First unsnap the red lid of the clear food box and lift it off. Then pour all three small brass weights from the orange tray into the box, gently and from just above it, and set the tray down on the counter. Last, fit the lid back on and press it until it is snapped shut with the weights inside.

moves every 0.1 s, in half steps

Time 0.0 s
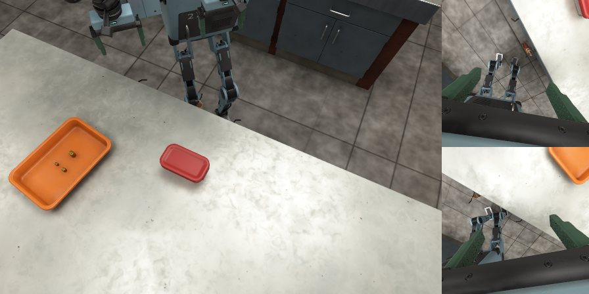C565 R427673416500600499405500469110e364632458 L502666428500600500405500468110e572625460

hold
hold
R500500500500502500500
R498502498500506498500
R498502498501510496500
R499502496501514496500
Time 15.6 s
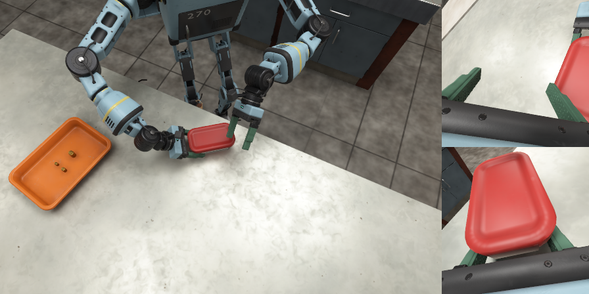C565 R485751370580558516519500402077e392688413 L514715355469560427463563568110e586690451

L506532525533508508500
L502526527531510509500
L499522528531510511500
L495514530527510510500e498494498
L493508527524512512500e500492498
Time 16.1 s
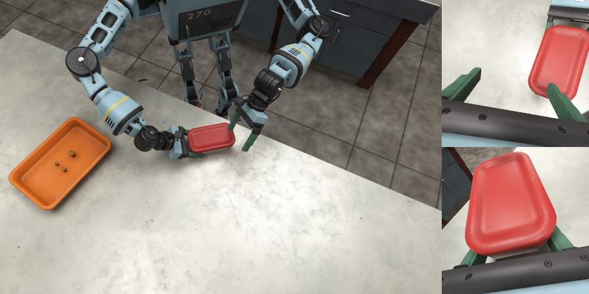C565 R485751370580558516519500402077e392688413 L515723364457577453465534587110e585690451

L493502527522512514500e500496498
L491502527520512513500
L490496523518510513500e500498500
L489494520516510515500e500496500
L491492519512510514500e502498500
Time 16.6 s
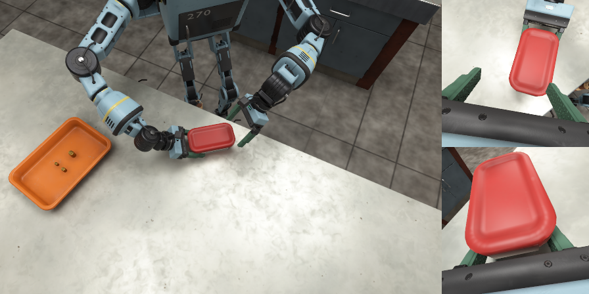C565 R485751370580558516519500402077e392688413 L513722370443577473472513595110e585689450

L493490519510510514500e502500500
L495490515510508512500
L494490513509506510500
L492492511507506509500e498498500
L494492509505506507500e500496500
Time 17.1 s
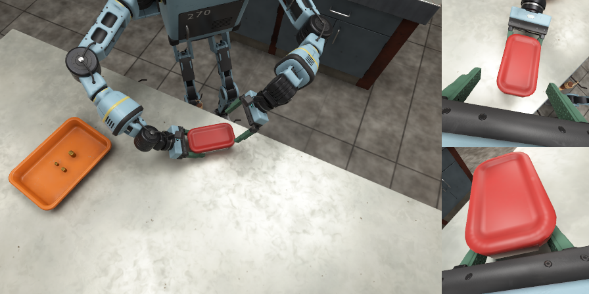C565 R485751370580558516519500402077e392688413 L511720375433573483478502598110e585689451

L499492506503504505500e500498500
L497496504501502504500
hold
hold
hold
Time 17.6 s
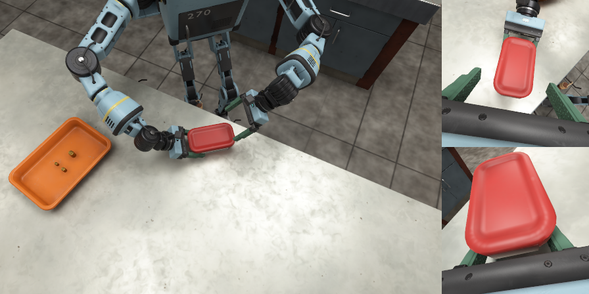C565 R485751370580558516519500402077e392688413 L510719375431571486480500598110e585689451

L496514501
L490530500
L480550501502500500500
L476562500
L474560500e482524499
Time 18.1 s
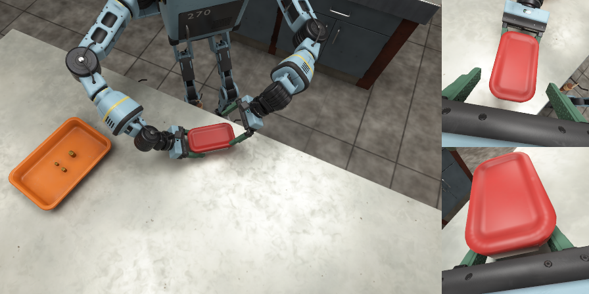C565 R485751370580558516519500402077e392688413 L506728375431571486480500598110e582695451

L476550498
L478538496
L480532497
L486524498
L490516498
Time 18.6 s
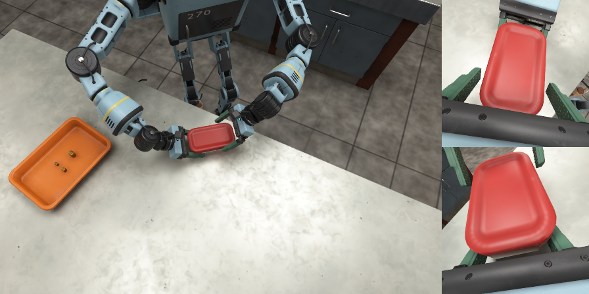C565 R485751370580558516519500402077e392688413 L501738375431571486480500598110e577699450

hold
hold
L500500500500500500460
L500500500500500500460
L500500500500500500460
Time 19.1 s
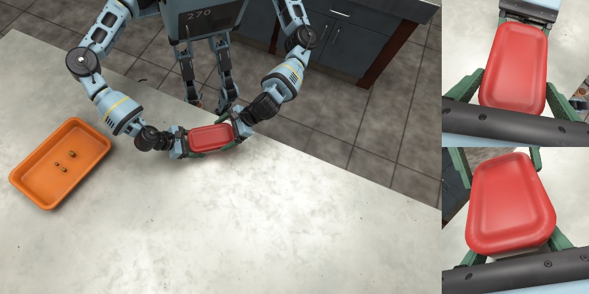C565 R485751371580558516520500402077e392688413 L500740375431571486480500598097e577699450

L500500500500500500460
L500500500500500500490
L500500500500500500490
L500500500500500500490
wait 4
L500498500496500499500
L500496500490500498500
L500494500486500498500
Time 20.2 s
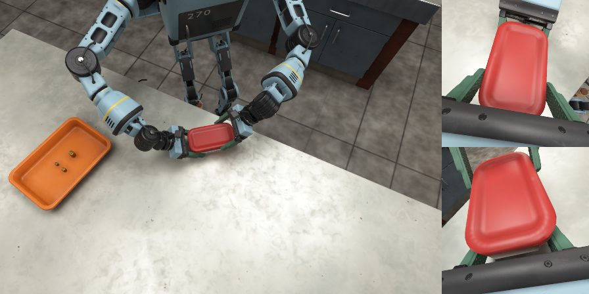C565 R485751370581557515520498402077e391688413 L500739375431571484480503598097e578699450

L500490500486502498500
L500484498490502498500
L498478498496502501500
L500484500506500501500
R500500500500500500533 L500484500510500502500
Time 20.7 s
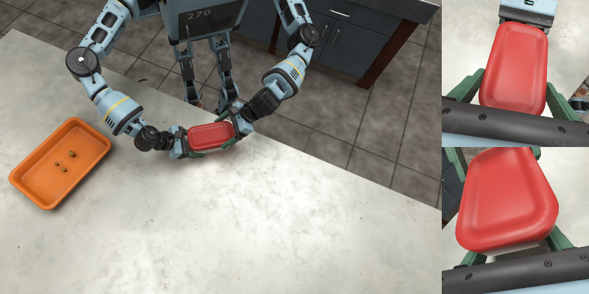C565 R485751370580558516519501402077e392688413 L500735375431571483480504598097e579698450

R500500500 L504486501508500501500
L510488502
L520488503502500500500
L530484505502498500500
R498498500 L550476502500494500500e540484513
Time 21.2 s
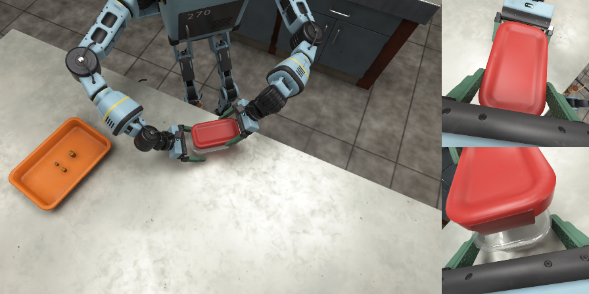C565 R485751370580558516519500402110e392688413 L506731375431571485479501598097e581696451

R494494499 L572468496498488498500e554478519
R486484498 L588462484497480495500e557474522
R474474496 L593462475495472495500e557472526
R465456492 L598460470493470493500
R457442491498498500495 L600460470493468493500
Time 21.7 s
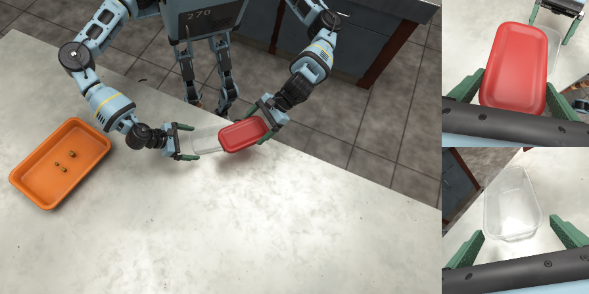C565 R478743369580558516519500402110e387685414 L530721369440573467458507590097e596689457

R443438487497494506500 L599460468493468493500
R430440482493488515491 L600462470493468493500
R411450475488480524500 L600460470493468493500
R395464471484474534494 L600462470493468493500e529466521
R384470467483470540500 L603460468493468491500
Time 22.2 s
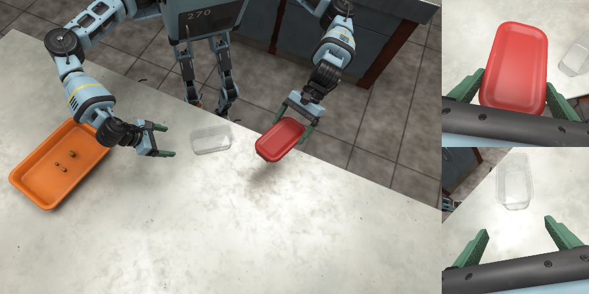C565 R455730363563575521535496406094e382674417 L558710361459574446433516573097e606681463

R380472464483468544496 L602460470493468491500
R377480461481468543500 L600460472493468493500
R377488461481468543494e513468494 L602460472491468492500
R377506461480468545500e516472490 L602460472491468492500
R377522459480468545495 L602460472493468493500
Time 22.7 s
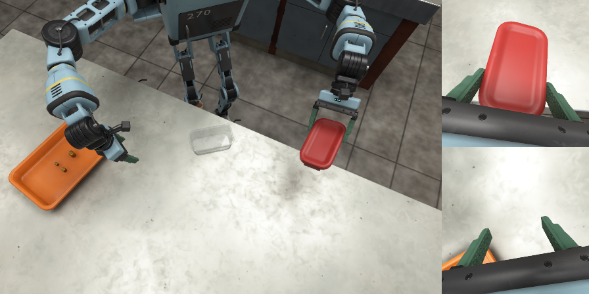C565 R425726354527594519559500419084e385666416 L583700354480572433417524551097e609674465

R375536457481468543500 L604460473493468491500
R376540455481468543500 L598458474493468491500
R379542458483470544500 L578468480495474493500e489474490
R391538462483472540500 L557478487495482495500e493482493
R418528470487478530500 L532488493496490497500e496490497
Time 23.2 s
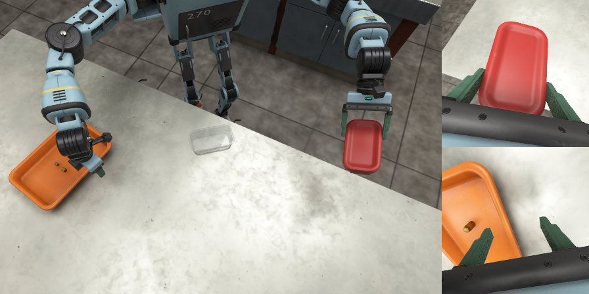C565 R392735343485599506577515438079e386667415 L606691348502568427409532527097e607668464

R444520481490486521497 L511498498
R473510490494492511500
R490504496
hold
hold
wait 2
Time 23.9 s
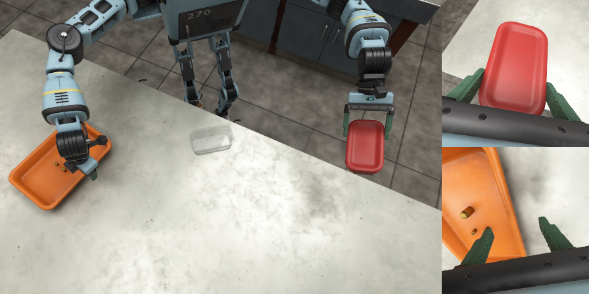C565 R385737340475597500579520442076e386668415 L608691347503568427409532526097e607668464

R494510499
R488520498500498500486
R482532497
R478540496500498500471
R480540497
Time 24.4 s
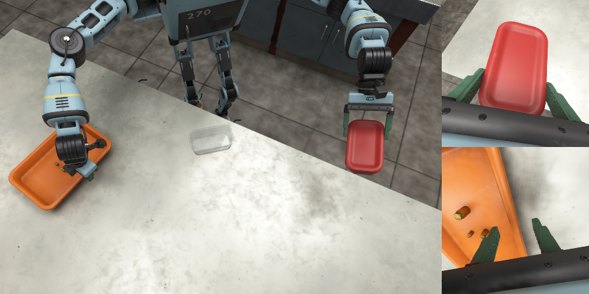C565 R381744340475597500580520443048e386671414 L608691347503568427409532526097e607668464

R486534498
R492526499
R496518499
R498508500
hold
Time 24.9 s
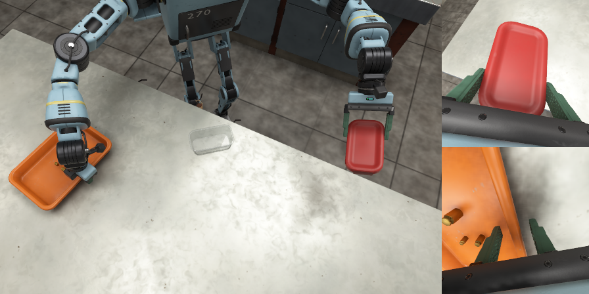C565 R379750339475597500580520443046e388675413 L608691347503568427409532526097e607668464

hold
R500500500500500500460
R500500500500500500460
R500500500500500500462
hold
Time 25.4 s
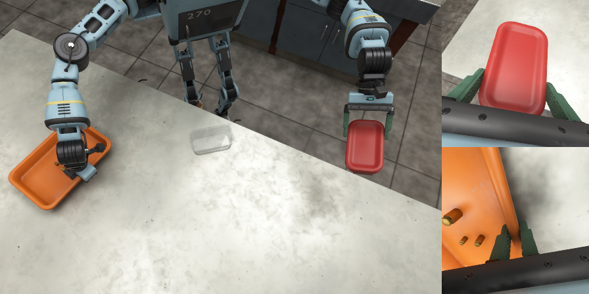C565 R379750339475597500580520443015e388675413 L608691347503568427409532526097e607668464

hold
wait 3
R500494500
R500488500
R502478500
R508468503
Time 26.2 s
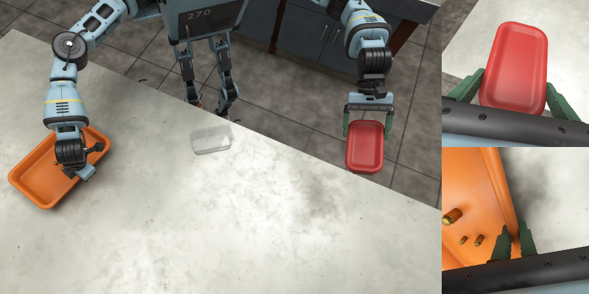C565 R379748339476597500580519443014e387674414 L607691347503568427409532526097e607668464

R517454505500496502500
R525446510500492500500
R538442512500490500500
R550444518502488500500
R563450521500484500500e490468509 L500500500
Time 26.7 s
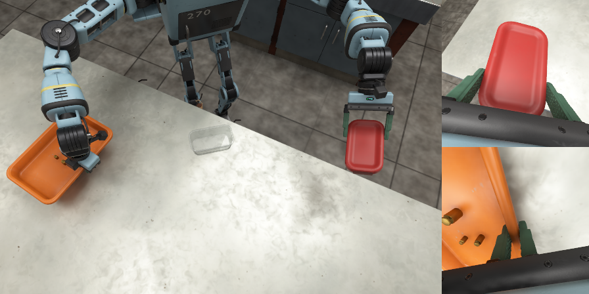C565 R388734342476597497584519449014e382666417 L607691347503568427409532526097e607668464

R571460524500482498500e492468511
R578470529500480498500
R584476532500478498500
R588480533500476498500
R590484533500476498500
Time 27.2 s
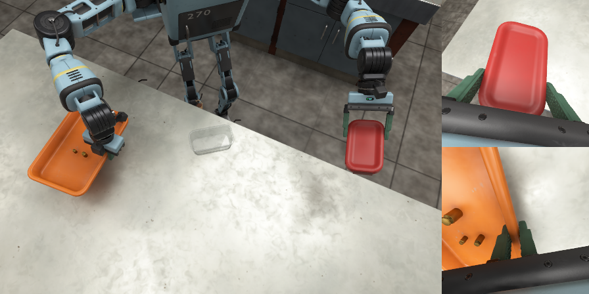C565 R409727350480598491593516466014e380661420 L607691347503568427409532526097e607668464

R590486533500478498500
R590486533500478498500
R590484533498476498500e520482487
R589486535498476498500e524482488
R589488535498476498500e529484486
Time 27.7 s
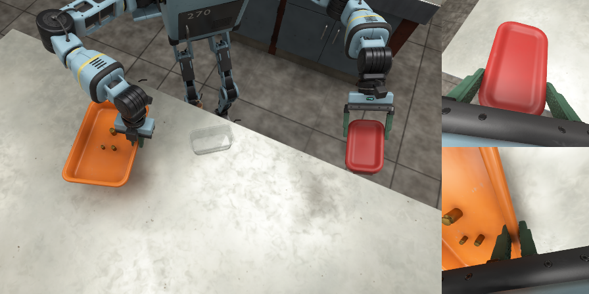C565 R432723358485598486598513485014e385657417 L607690347503568427409532526097e607668464

R589490535500474498500e534490481
R589490535498474498500e535490482
R589490535498474498500e542486481
R589492537498474500500e544486481
R589492537498474498500e550488480
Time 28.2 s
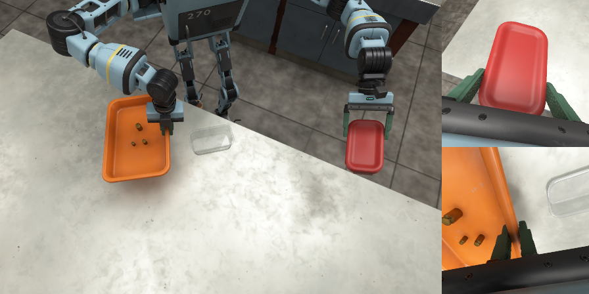C565 R459721368492598482599510512014e395654412 L607690347503568427409532526097e607668464

R589494537498474498500e548490482
R589492537498474498500e554488482
R589490537498474498500e558488483
R589492537498474498500e559494483
R589492535498472498500e561494486
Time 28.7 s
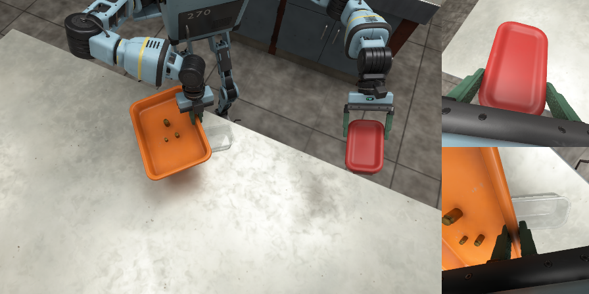C565 R484719378500598479593507536014e410652407 L607691347503568427409532526097e607668464

R588494535498472498500e565492488
R586494534496474497500e564494490
R586496532496474497500e564496494
R584498532496472497500
R584496530496472497500
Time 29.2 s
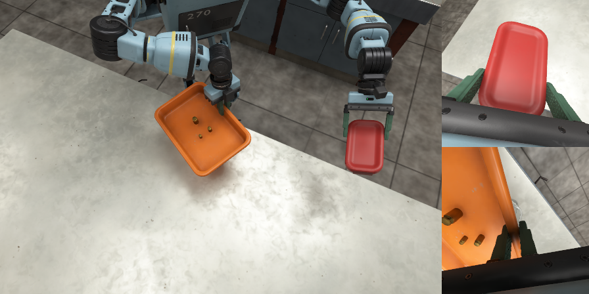C565 R508718387509597479581506559014e427651405 L608691347503568427409532526097e607668464

R582498530496472497500
R582498530498472498500
R584498530499472496500
R582500532497474495500
R582498532494474497500e567500513
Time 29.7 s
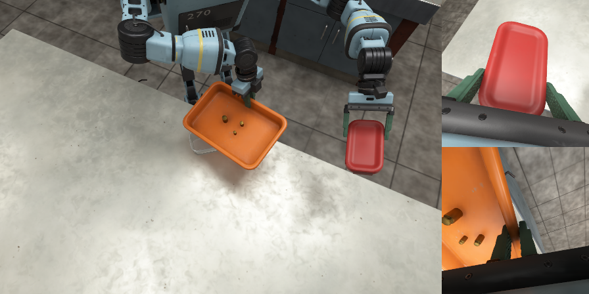C565 R531718395517597481562504578014e445654405 L608691347503568427409532526097e607668464

R578498529496474497500
R569498526496478497500
R555500521498482498500
R540498515498486498500
R525498508498492498500
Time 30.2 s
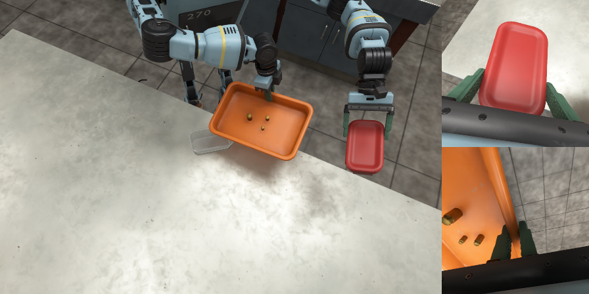C565 R548719401523596484546504588014e459656408 L608691347503568427409532526097e607668463

R512498504498496500500
hold
R500498500
R500498500496500499500
hold
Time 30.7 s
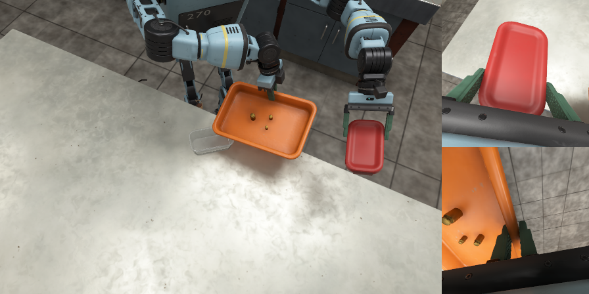C565 R550719402524596483544505590014e460656409 L608691347503568427409532526097e607668464

hold
hold
hold
R498494498
R498490498501500496500
R497482495502500490500
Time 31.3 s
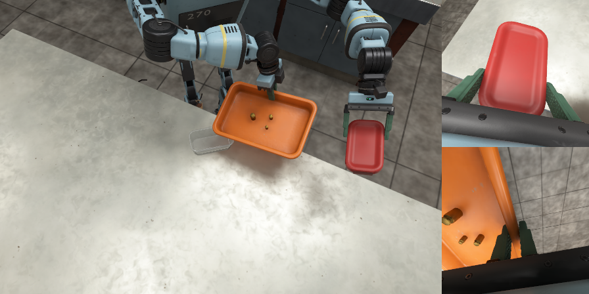C565 R550718402525595484544504590014e459656408 L608691347503568427409532526097e607668463

R495476495502500488500
R497472495504500488500
R494472497504500487500
R492474497505500485500
R490472496505500485500
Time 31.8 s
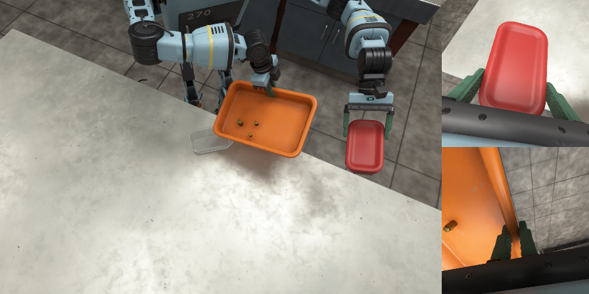C565 R548710401539591489544492590014e450656406 L608691347503568427409532526097e607668464

R490472496504500487500
R490472496504502487500
R485468493505502481500
R479460492506500477500
R471454489509500473500e428512492
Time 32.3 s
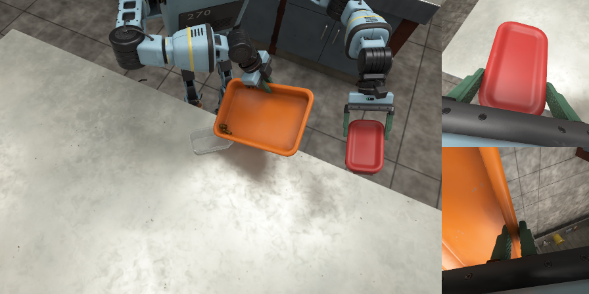C565 R545703399554584493542480589014e438658403 L608691347503568427409532526097e607668464

R467452489511500471500e422516495
R462454486511500469500e417522498
R458458483511500467500e416528502
R454462482511500467500
R452462482509500469500
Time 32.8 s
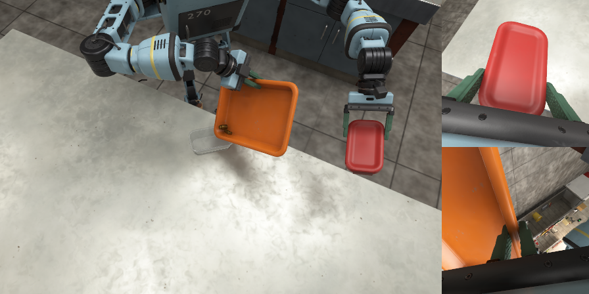C565 R533690395579561503530457585014e416666403 L607691347503568427409532526097e607668464

R450464482509500469500
R446466481511500467500
R443468478511502467500
R441470476511502467500
R439472476509500467500
